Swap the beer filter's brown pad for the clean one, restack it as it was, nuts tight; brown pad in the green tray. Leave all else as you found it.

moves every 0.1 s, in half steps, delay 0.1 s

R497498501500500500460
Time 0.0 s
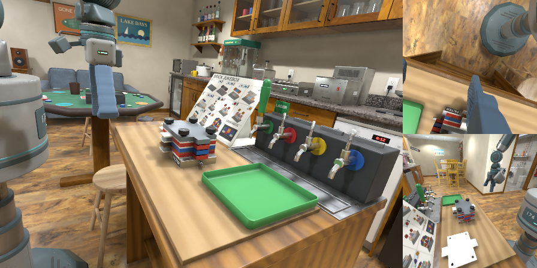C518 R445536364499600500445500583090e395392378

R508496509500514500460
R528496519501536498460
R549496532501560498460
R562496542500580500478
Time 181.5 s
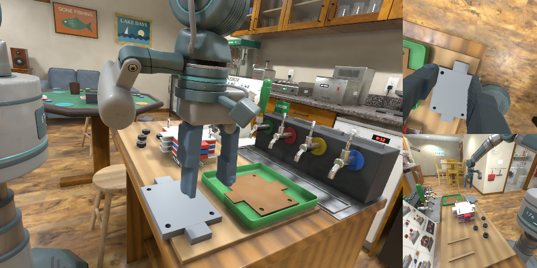C518 R502556316500600501413500450051e430438351

R499566504
R497530503
hold
R497496501
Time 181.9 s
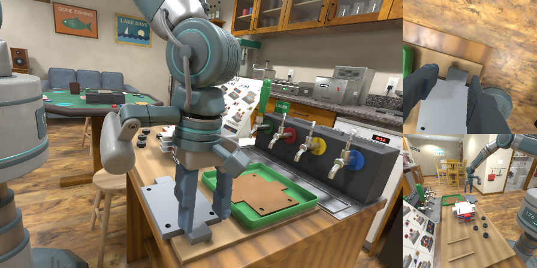C518 R502565317500600500413500450051e433444350

hold
hold
hold
R498512499
R498528499
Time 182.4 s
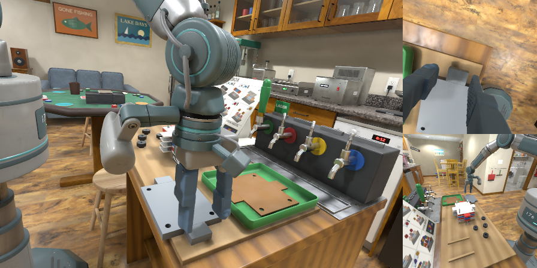C518 R502565317500600500413500450051e433444350

R497538501
R497536501
R501522503
R503510503
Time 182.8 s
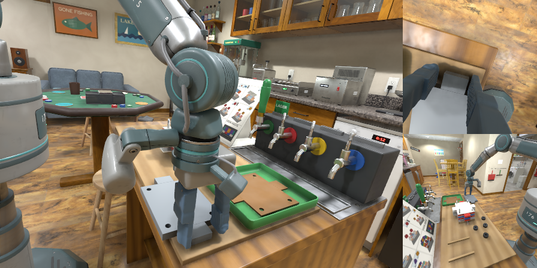C518 R502574317500600500413500450051e435450349

hold
R499500504500500500460
R497500501500500500460
R497500501500500500460
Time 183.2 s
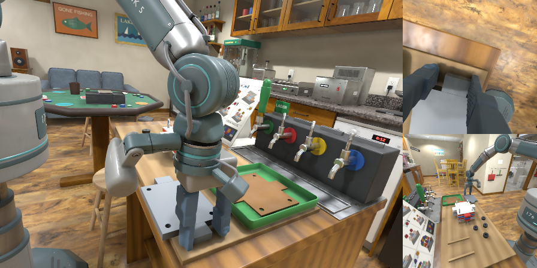C518 R503574317500600500413500450047e435451349

R497500501500500500460
R497500501500500500490
R497500501500500500490
R497500501500500500490
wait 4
R496486501
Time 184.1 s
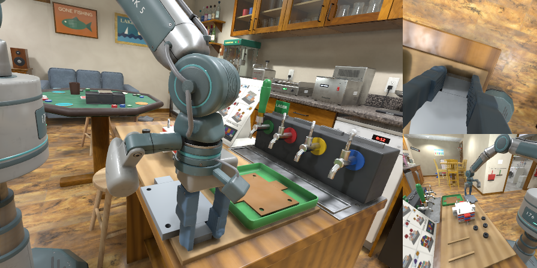C518 R503574317500600500413500450039e435451349

R496468501
R497434501501500498500
R497406501
R497394503502500501500
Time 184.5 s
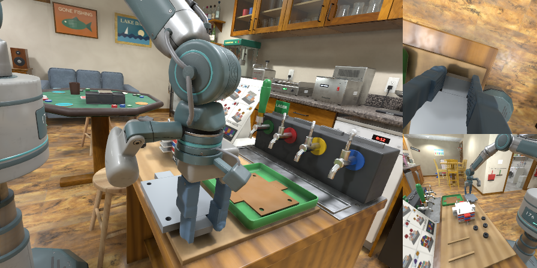C518 R503568317500600499413500450039e434446350

R495396509
R497404530
R495414557
R496442587
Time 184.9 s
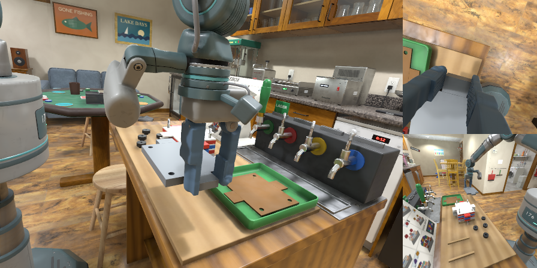C518 R503545321501600500413500450039e427428356

R495468610
R496488620
R496492622
R494496622
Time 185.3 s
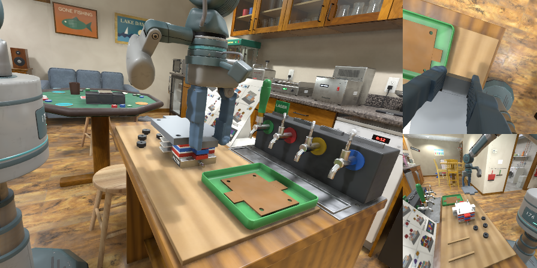C518 R503539345500600499413500450039e426420369

R494496622
R494496622
R495496618
R495506605
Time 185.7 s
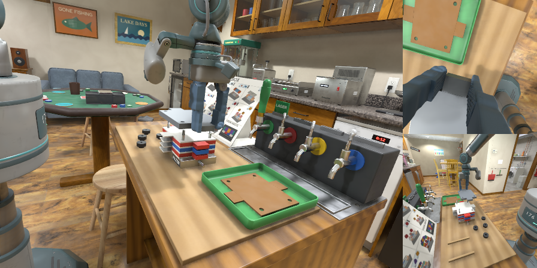C518 R502539367500600499413500450039e426417379

R496516587
R497522551
R497520518
R496510501
